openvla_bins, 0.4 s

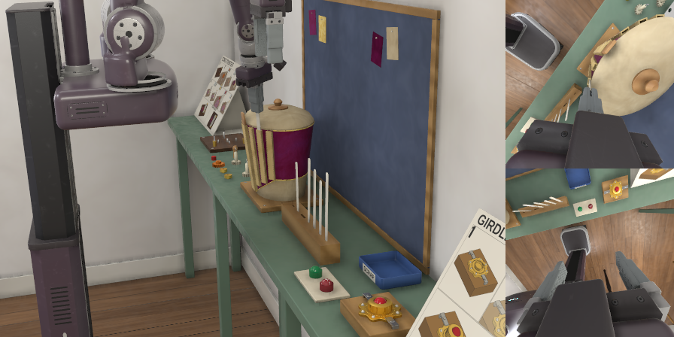R 31 -227 1410, 3 95 30, 22 28 -93, 94. L 12 -169 1983, 9 91 41, 70 -35 62, 1. Base. Camera 726, -3 -95 -30

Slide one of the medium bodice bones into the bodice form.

128 128 128 128 128 128 255 130 151 138 128 128 128 0 128 128 128
